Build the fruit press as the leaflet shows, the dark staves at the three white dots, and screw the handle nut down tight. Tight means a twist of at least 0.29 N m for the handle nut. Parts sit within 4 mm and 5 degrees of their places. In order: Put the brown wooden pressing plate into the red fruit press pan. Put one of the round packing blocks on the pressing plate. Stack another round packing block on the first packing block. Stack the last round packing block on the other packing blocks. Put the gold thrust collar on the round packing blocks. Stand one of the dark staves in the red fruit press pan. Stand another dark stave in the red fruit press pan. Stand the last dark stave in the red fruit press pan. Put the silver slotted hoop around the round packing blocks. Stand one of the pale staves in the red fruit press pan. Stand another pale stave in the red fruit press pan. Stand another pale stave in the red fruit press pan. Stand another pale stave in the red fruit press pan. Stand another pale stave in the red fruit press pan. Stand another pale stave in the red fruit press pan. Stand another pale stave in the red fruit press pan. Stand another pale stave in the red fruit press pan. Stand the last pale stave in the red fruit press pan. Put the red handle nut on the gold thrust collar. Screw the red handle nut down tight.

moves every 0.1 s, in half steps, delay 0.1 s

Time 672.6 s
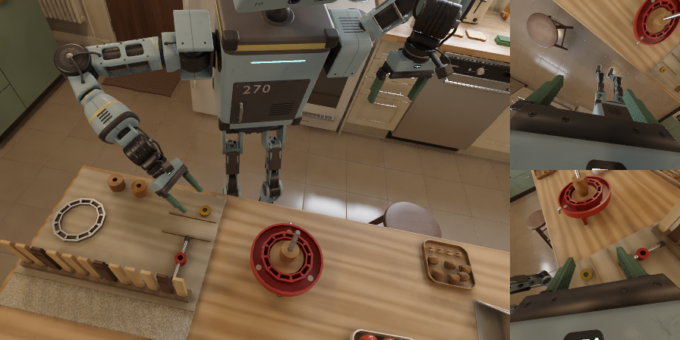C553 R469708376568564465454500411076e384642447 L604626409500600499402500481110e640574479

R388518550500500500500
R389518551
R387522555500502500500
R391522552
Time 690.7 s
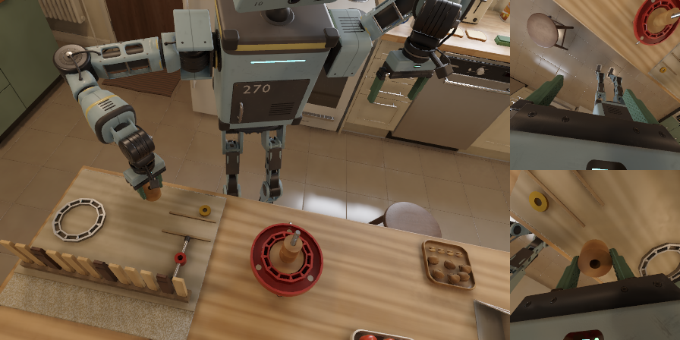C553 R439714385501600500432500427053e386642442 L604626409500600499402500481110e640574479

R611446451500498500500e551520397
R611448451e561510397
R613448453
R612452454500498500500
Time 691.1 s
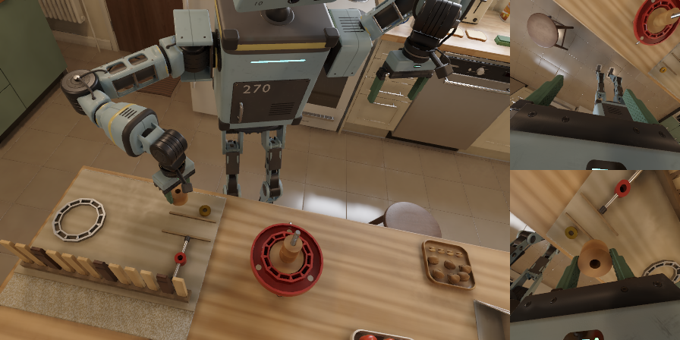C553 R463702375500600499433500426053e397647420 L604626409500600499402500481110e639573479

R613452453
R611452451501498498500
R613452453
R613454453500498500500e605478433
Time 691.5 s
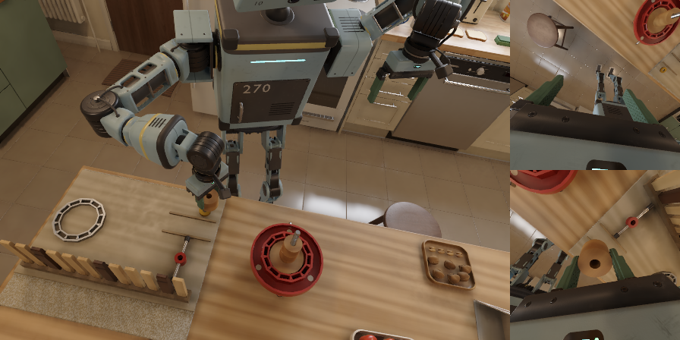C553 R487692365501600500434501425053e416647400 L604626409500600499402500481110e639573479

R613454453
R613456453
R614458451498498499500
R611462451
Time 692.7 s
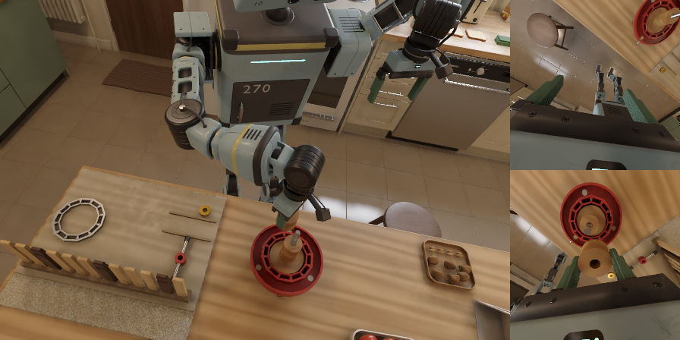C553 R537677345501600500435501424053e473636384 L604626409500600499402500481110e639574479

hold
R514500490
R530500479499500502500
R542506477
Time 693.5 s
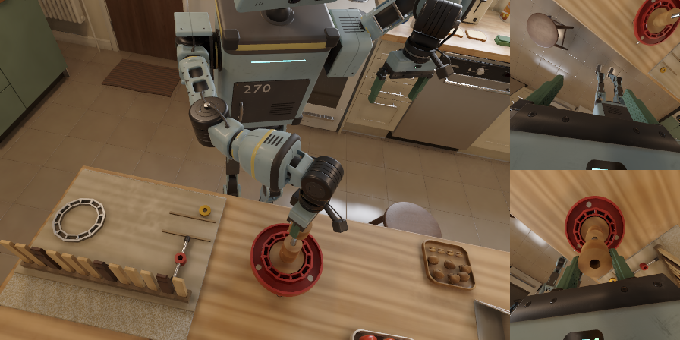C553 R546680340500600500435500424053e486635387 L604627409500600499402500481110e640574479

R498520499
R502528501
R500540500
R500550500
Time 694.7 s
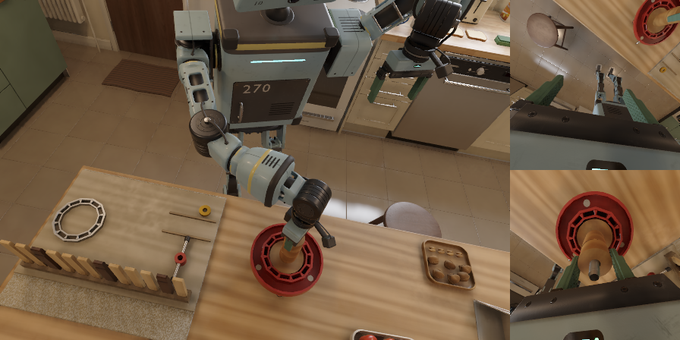C553 R546699340500600500435500424053e485646387 L604626410500600499402500481110e639573479

hold
R500506500500500500523
hold
hold
hold
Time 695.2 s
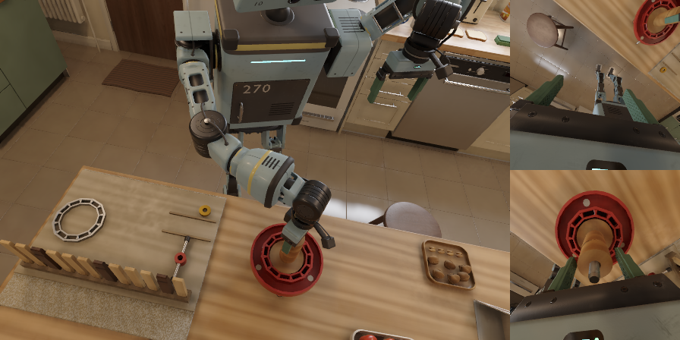C553 R546700340500600500435500424076e485646387 L604627409500600499402500481110e640574478

R500494500
R500480500
R500462500
R500436500
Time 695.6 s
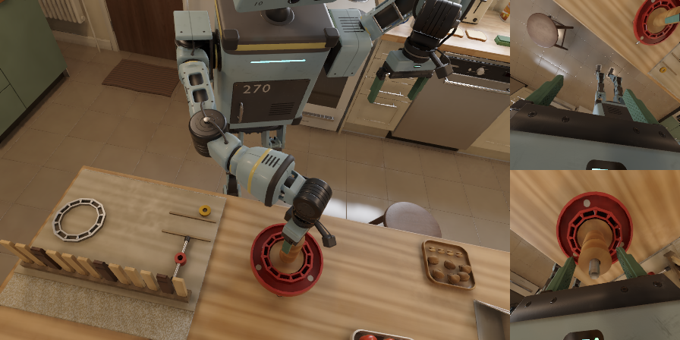C553 R546697340500600500435500424076e485645387 L604626409500600499402500481110e640574479

R500422500
R500430500
R499454502
R500476500
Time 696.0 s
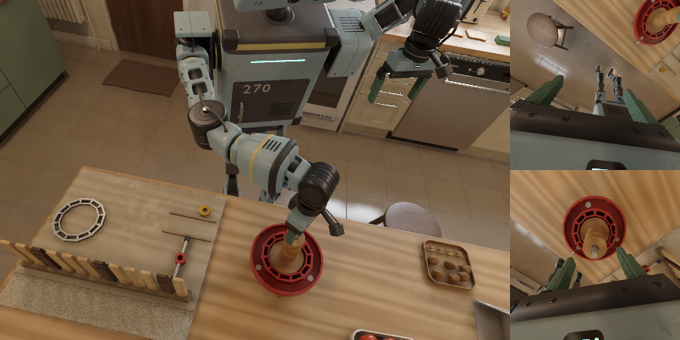C553 R546683340500600500435500424076e485638386 L604626410500600499402500481110e640573479

hold
hold
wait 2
R497500501 B500499502
R494500498500502500500 B500498505
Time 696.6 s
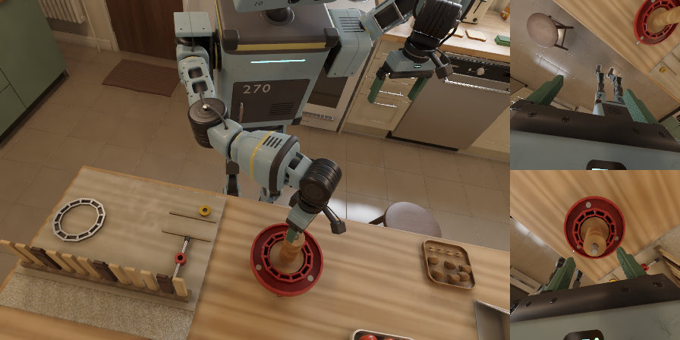C553 R546681340500600500435500424076e486636387 L604626409500600499402500481110e640574479

R489502498500504500500 B499496508
R487502498500504500500 B499495510
R482500498500504500500 B499495512
R482498495500506500500 B499494514
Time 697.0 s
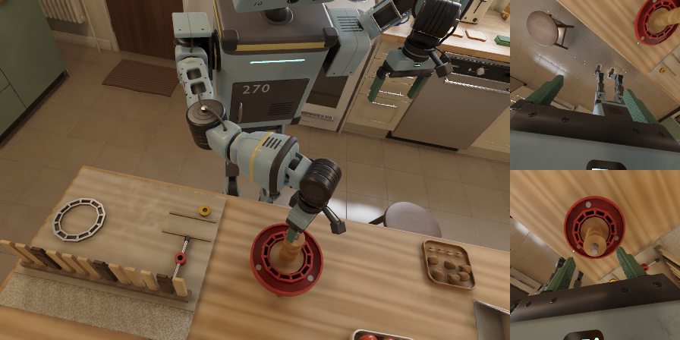C553 R546681340500600500435500424076e484636385 L604626411500600499402500479110e638574481

R482500495500508500500 B499493517
R479500496500508500500 B499492518
R476500496500508500500 B499491519
R473500497500508500500 B499490521
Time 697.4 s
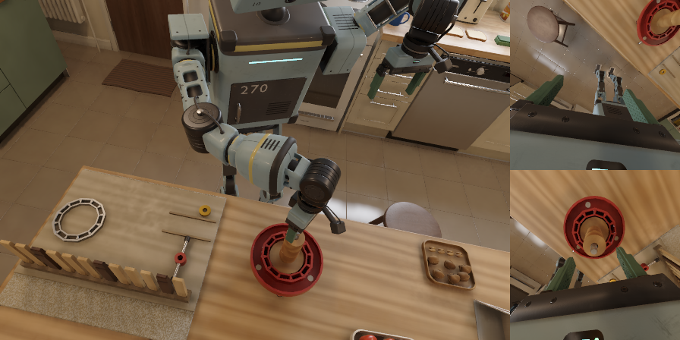C553 R546681340500600500435500424076e482637382 L605626415500600499403500474110e635574486

R472500496500508500500 B499490522
R473500494500510500500 B499490523
R474500495500510500500 B499490523
R472500496500510500500 B499490524
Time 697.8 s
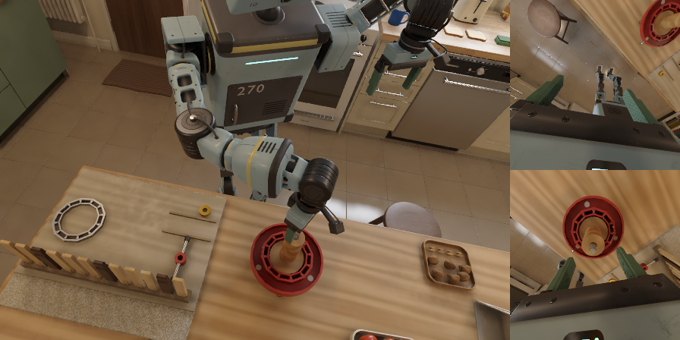C553 R545681340500600499435500424076e479637377 L605626419500600499405500469110e631574493

R472500496500510500500 B498490524
R472500496502508501500 B498490523
R473500497502508501500 B499490522
R474500495500510500500 B499490522
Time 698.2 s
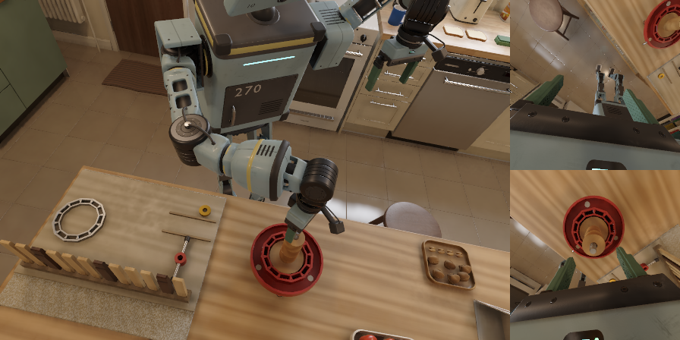C553 R545681340500600500435500424076e477638372 L605626425500600499408500461110e625574500

R476502493500508500500 B499491521
R477502495500508500500 B499492519
R481500497500506500500 B499492517
R482500498500506500500 B499493515
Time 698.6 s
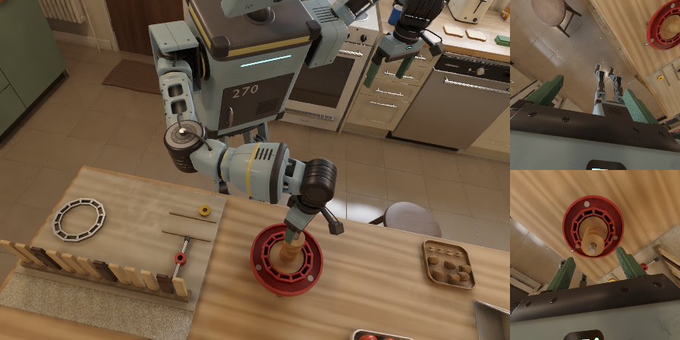C553 R545681339500600500435500424076e474638368 L604626430500600499410500455110e620574506

R483500496500506500500 B499494513
R488500497 B499495511
R491500499500502500500 B499496509
R493500500500502500500 B500498506
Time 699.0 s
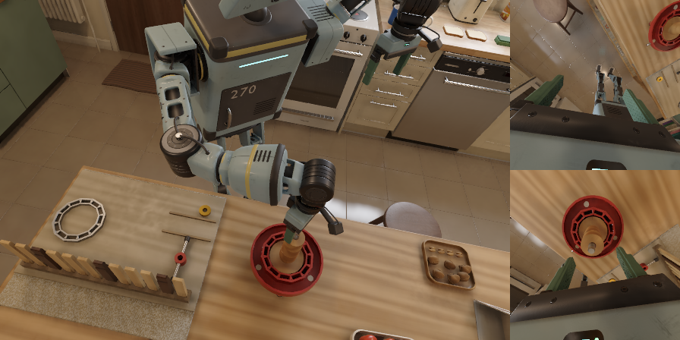C553 R545681339500600500435500424076e473638365 L604626433500600499412500452110e616574510

B500499504
hold
hold
hold
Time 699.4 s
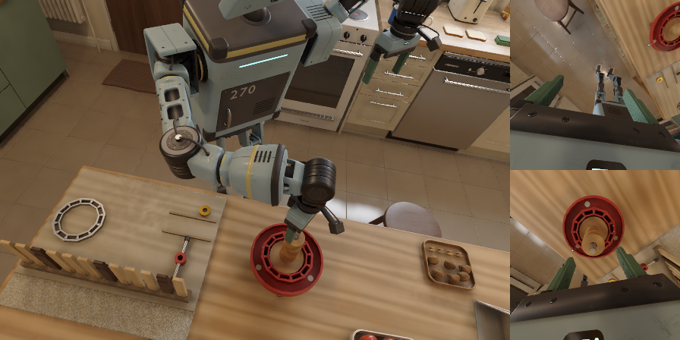C553 R545681340500600500435500424076e473639364 L604626434500600499413500451110e615574511

R486496510500504500488
R468498522500510500500
R446514538500518500500
R427534552500528500500
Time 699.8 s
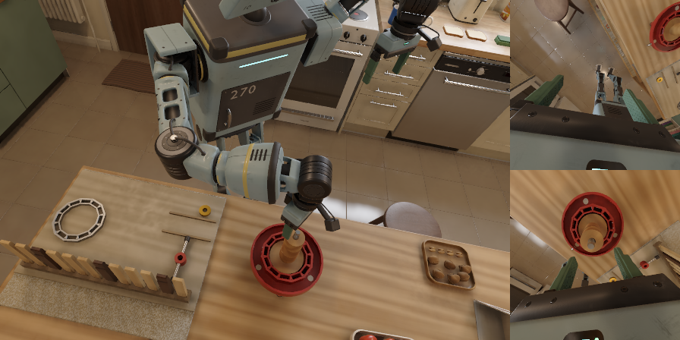C553 R542681342500600499433499426064e469639363 L604626434500600499413500451110e615574511

R417548560501532498500
R412556564503532499500
R412562564502532501500
R414564561502532501500
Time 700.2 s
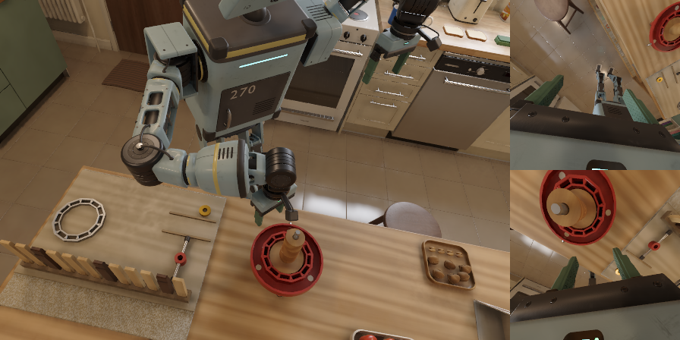C553 R524690354500600499418500443064e449646362 L604626434500600499413500451110e615574511

R416566562503530499500
R416568562503530499500
R417570560502530501500
R417570560500530500500
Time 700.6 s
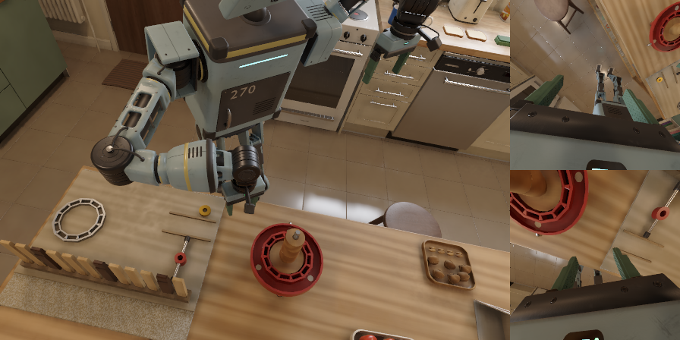C553 R506704367501600499407500463064e429653366 L604626434500600499413500451110e615574511

R420572560500530500500
R422574556502530501500e429510542
R427576552502528501500e436508542
R435574548500526500500e445510540
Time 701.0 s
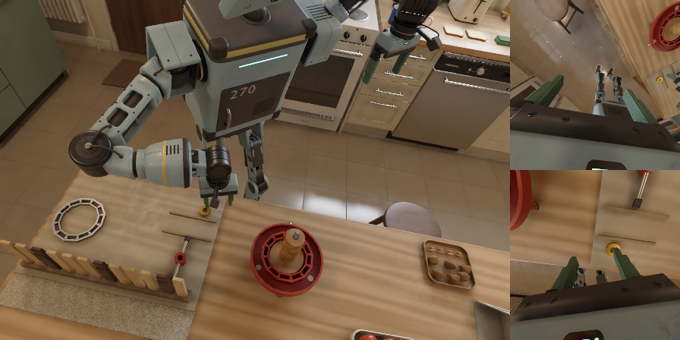C553 R488720379500600499401500485064e412657375 L604626434500600499413500451110e615574511

R453562534500516500500e462510528
R473544518500508500500
R490522508
hold
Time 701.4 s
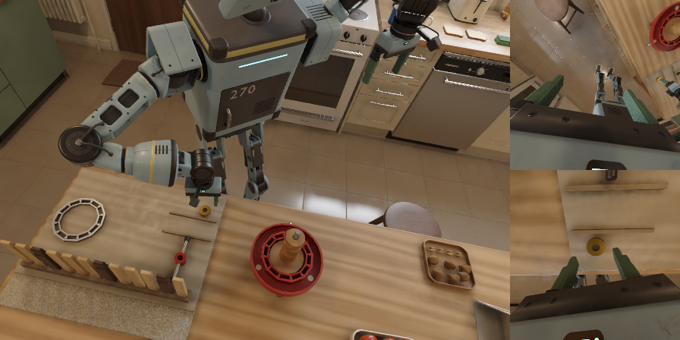C553 R478733387500600499400500498064e404659381 L604626434500600499413500451110e615574511

R500500500
hold
hold
R501520498
R499540497
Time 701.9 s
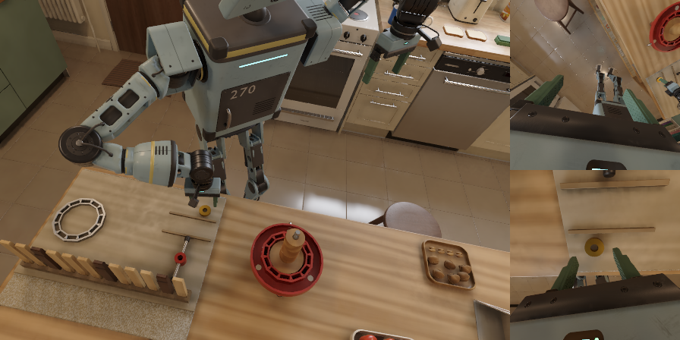C553 R478734387500600499400500499064e404659381 L604626434500600499413500451110e615574511

R499550497
R501544496
R501526498
R500510500
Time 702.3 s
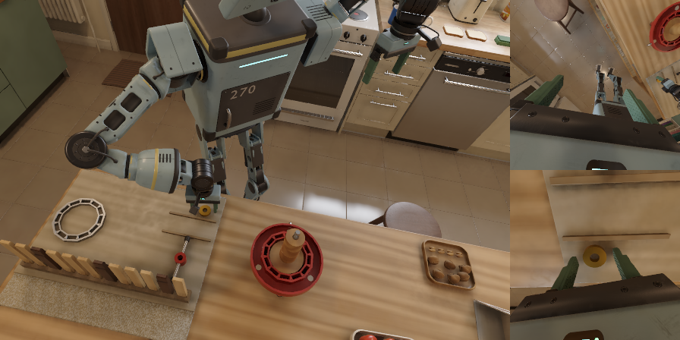C553 R478743386500600500400500499064e405663381 L604626434500600499413500451110e615574511

hold
hold
R500498500500500500460
R500498500500500500460
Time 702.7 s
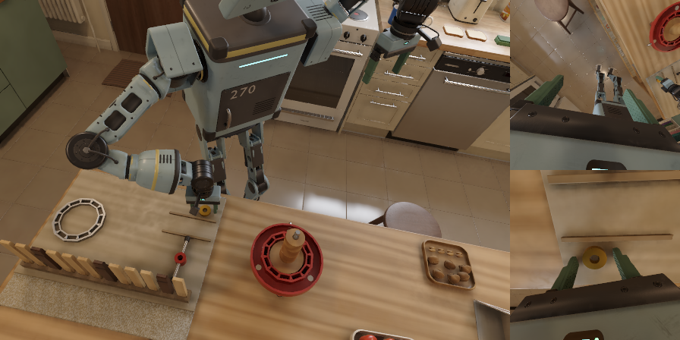C553 R478745386500600500400500499064e406664381 L604626434500600499413500451110e615574511

R500500500500500500460
R500500500500500500460
R500500500500500500490
R500500500500500500490
R500498500500500500490
R501482498
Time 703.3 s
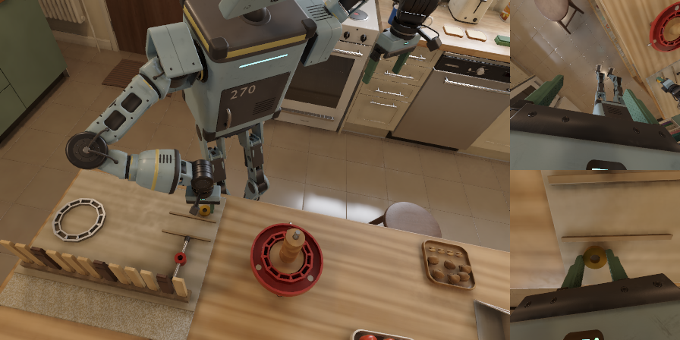C553 R478744386500600500400500499040e406664381 L604626434500600499413500451110e615574511

R509460494500498500500
R527436482500490500500
R547420466500480500500
R563412455500474500500e548476460
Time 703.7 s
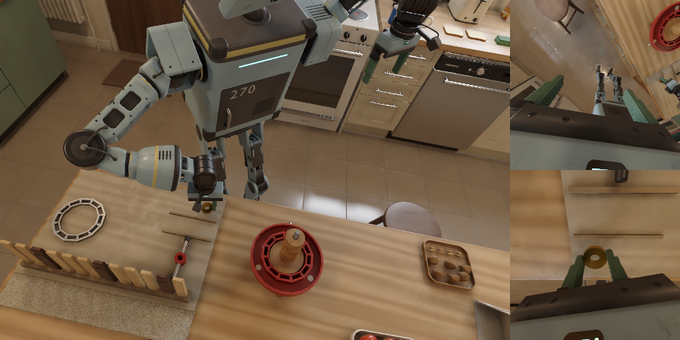C553 R481734384501600499400500494040e406661380 L604626434500600499413500451110e615574511

R572412449500472500500
R574414446500470500500
R574418446500470500500
R577418445500468500500
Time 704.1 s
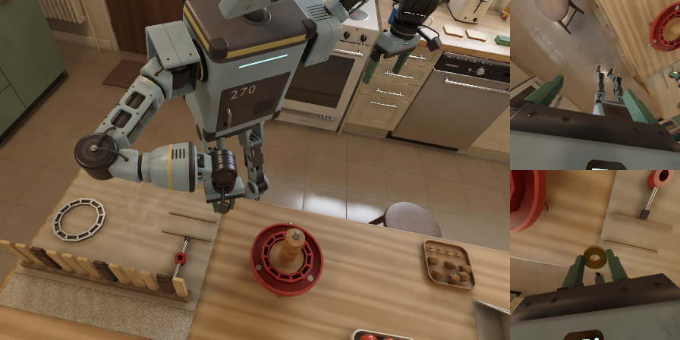C553 R497716373501600500404500472040e418656371 L604626434500600499413500451110e615574511

R580420445500468500500
R581422443499470502500
R579424442497470501500
R582424442498468499500e585458480
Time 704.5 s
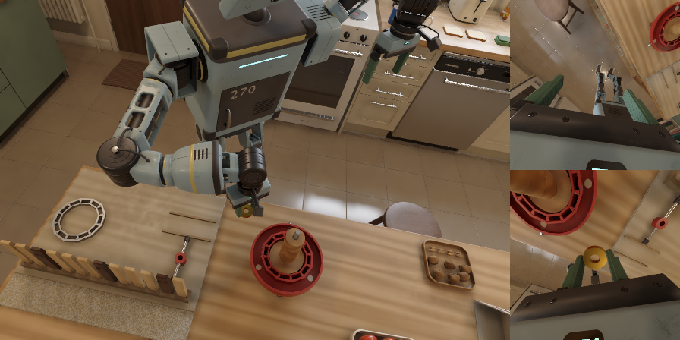C553 R514698361500600500413500450040e435651364 L604626434501600499413500451110e615574511

R582428442498466499500
R582434442498466499500
R578444444498468499500
R559468458498476499500
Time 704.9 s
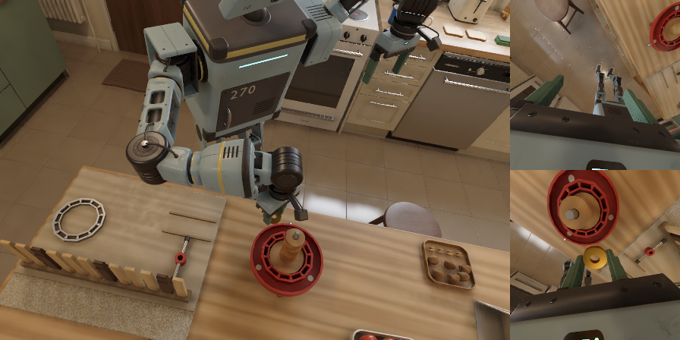C553 R532683349500600500428500430040e455642361 L604626434501600499413500451110e615574511

R538492472498486499500
R517502485
hold
R500500500500500500500
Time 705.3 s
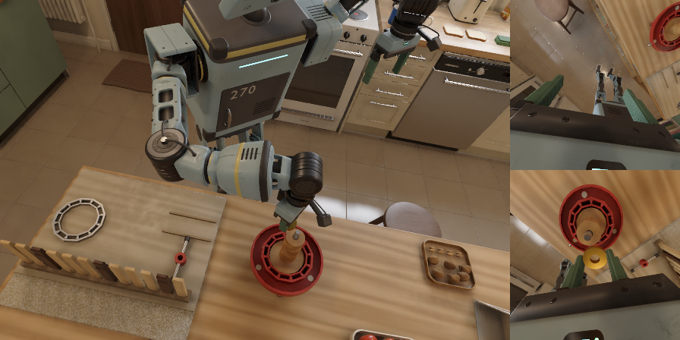C553 R539681344500600500435500424040e465640362 L604627434500600499413500451110e615574511

hold
hold
hold
R517500489
R533502483
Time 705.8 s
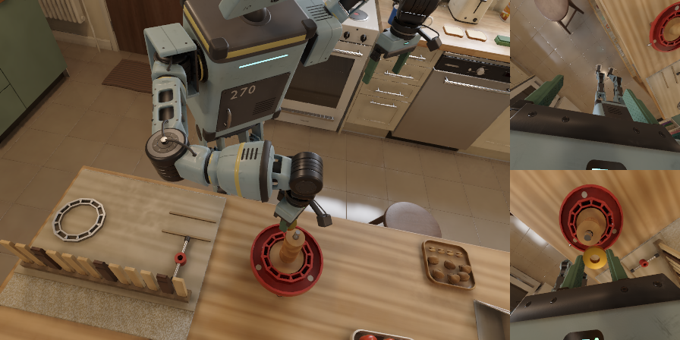C553 R539681343500600500435500424040e465640362 L604626434500600499413500451110e615574511

R535510483
R526520486
R512522493
R503520499
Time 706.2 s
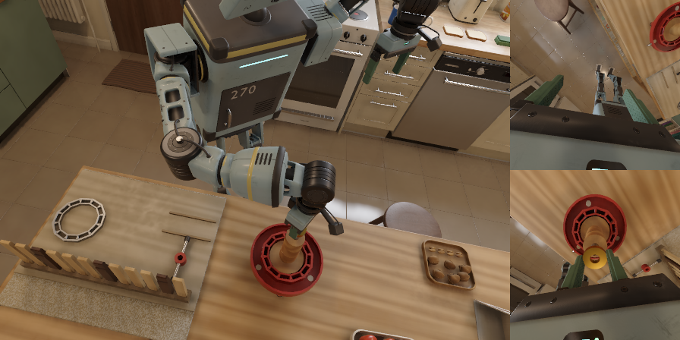C553 R546684340500600500435500424040e473640364 L604627434500600499413500451110e615574511

R498518499501500498500
R500522500
R500528500
R500534500
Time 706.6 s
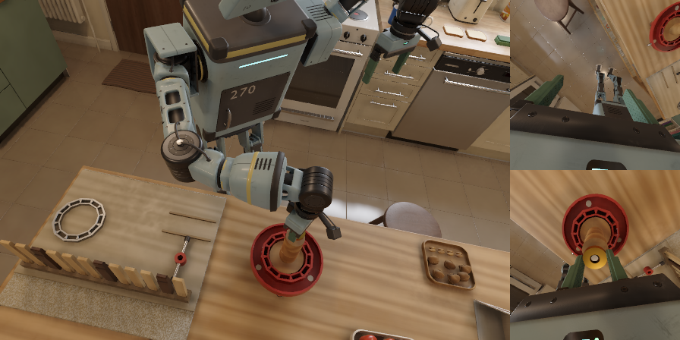C553 R546688340501600501435501424040e473642364 L604626434500600499413500451110e615574511

R500528500
R500518500
R500508500
hold
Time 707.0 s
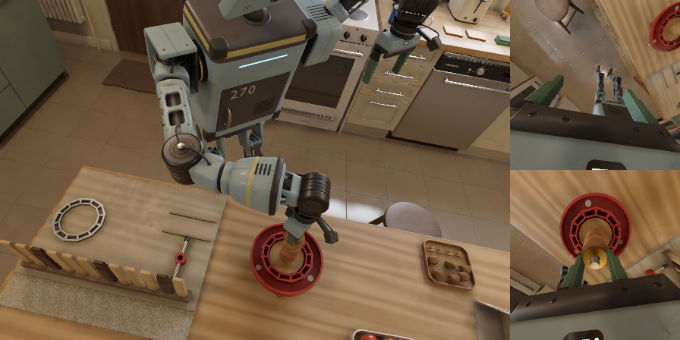C553 R546693340501600500435501424040e473645364 L604626434500600499413500451110e615574511

hold
hold
R500508500500500500516
hold
hold
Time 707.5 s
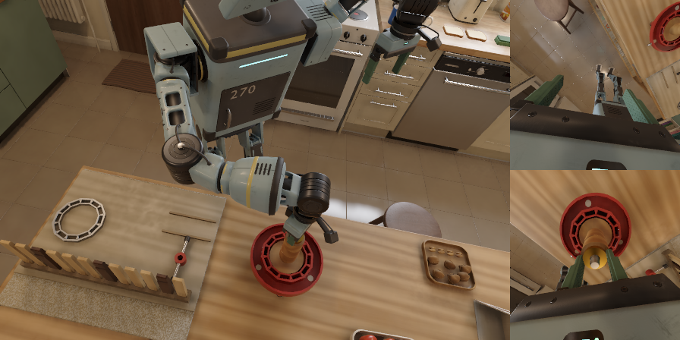C553 R546693340501600500435501424041e473645364 L604627434500600499413500451110e615574511

hold
R497502498
R497484498
R497458498
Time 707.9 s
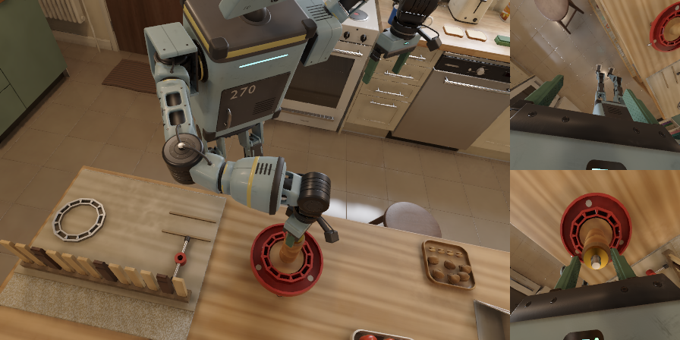C553 R546694340501600500435501424056e473645364 L604627434500600499413500451110e615574511

R489420498500498500500
R474402495500496500500
R444406487500490500500
R415426477500484500500
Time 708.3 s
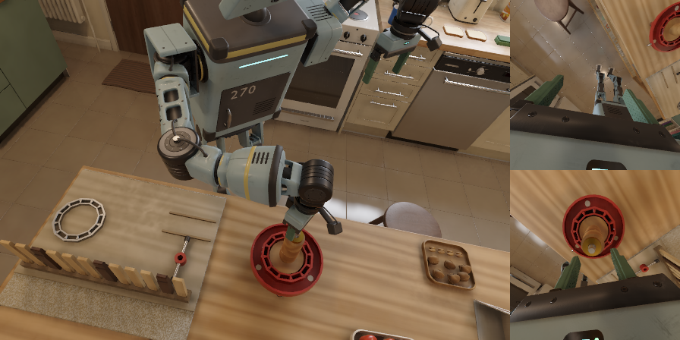C553 R543679340501600500436501423056e471638363 L604626434500600499413500451110e615574511

R393456470502482501500e408466494
R384484469502480501500e397476499
R381504469500478500500
R382520472500478500500
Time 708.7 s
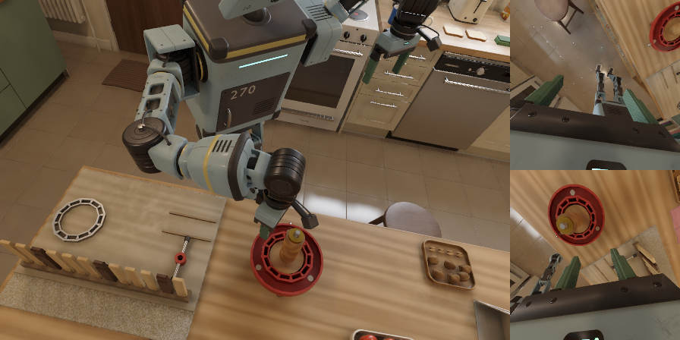C553 R522668333501600500447500415056e452631362 L604626434500600499413500451110e615574511

R383530470502480501500
R384538469501480503500
R387544471499480502500
R389550472500482500500
